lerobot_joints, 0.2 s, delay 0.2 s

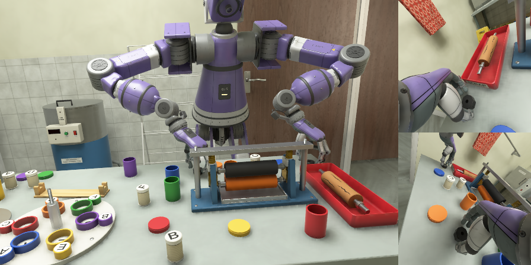R joints 85 67 -102 128 38 -34 29, 356 -144 831, 0 0 -100, 62 78 0, 44, tips 15 17 124, 24 76 126, 6 76 125, -10 40 66. L joints 95 56 -117 133 26 -96 139, 358 246 831, 0 0 -100, -66 -75 0, 44, tips 15 -17 124, 24 -76 125, 6 -76 125, -10 -41 66. Torso joints 455. Base. Camera 1190 -167 1190, -96 4 -28, 6 100 -5
{"right_j1.pos": 85.2, "right_j2.pos": 67.3, "right_j3.pos": -102.1, "right_j4.pos": 128.0, "right_j5.pos": 37.9, "right_j6.pos": -34.0, "right_j7.pos": 29.2, "right_grip.pos": 46, "right_thumb_x.pos": 14.6, "right_thumb_y.pos": 16.8, "right_thumb_z.pos": 124.2, "right_index_x.pos": 23.8, "right_index_y.pos": 76.1, "right_index_z.pos": 125.8, "right_middle_x.pos": 5.8, "right_middle_y.pos": 76.4, "right_middle_z.pos": 125.1, "right_ring_x.pos": -9.8, "right_ring_y.pos": 40.0, "right_ring_z.pos": 65.7, "left_j1.pos": 94.8, "left_j2.pos": 56.2, "left_j3.pos": -116.6, "left_j4.pos": 132.8, "left_j5.pos": 26.3, "left_j6.pos": -96.2, "left_j7.pos": 138.8, "left_grip.pos": 46, "left_thumb_x.pos": 14.8, "left_thumb_y.pos": -17.2, "left_thumb_z.pos": 124.1, "left_index_x.pos": 23.7, "left_index_y.pos": -76.2, "left_index_z.pos": 125.3, "left_middle_x.pos": 6.3, "left_middle_y.pos": -76.4, "left_middle_z.pos": 125.4, "left_ring_x.pos": -9.8, "left_ring_y.pos": -40.6, "left_ring_z.pos": 65.9, "t1.pos": 455.3, "forward.pos": 0.0, "left.pos": 0.0, "turn_left.pos": 0.0}

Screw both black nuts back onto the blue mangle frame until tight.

{"right_j1.pos": 82.9, "right_j2.pos": 66.4, "right_j3.pos": -101.8, "right_j4.pos": 126.3, "right_j5.pos": 35.2, "right_j6.pos": -32.8, "right_j7.pos": 30.4, "right_grip.pos": 47, "right_thumb_x.pos": 14.7, "right_thumb_y.pos": 16.8, "right_thumb_z.pos": 124.2, "right_index_x.pos": 23.8, "right_index_y.pos": 76.2, "right_index_z.pos": 125.7, "right_middle_x.pos": 5.8, "right_middle_y.pos": 76.3, "right_middle_z.pos": 125.0, "right_ring_x.pos": -9.8, "right_ring_y.pos": 40.2, "right_ring_z.pos": 65.6, "left_j1.pos": 93.1, "left_j2.pos": 55.5, "left_j3.pos": -116.9, "left_j4.pos": 130.9, "left_j5.pos": 24.7, "left_j6.pos": -95.0, "left_j7.pos": 139.3, "left_grip.pos": 46, "left_thumb_x.pos": 14.8, "left_thumb_y.pos": -17.3, "left_thumb_z.pos": 124.1, "left_index_x.pos": 23.7, "left_index_y.pos": -76.6, "left_index_z.pos": 125.3, "left_middle_x.pos": 6.4, "left_middle_y.pos": -76.3, "left_middle_z.pos": 125.4, "left_ring_x.pos": -9.8, "left_ring_y.pos": -40.6, "left_ring_z.pos": 65.4, "t1.pos": 455.3, "forward.pos": -0.1, "left.pos": -0.1, "turn_left.pos": 0.0}
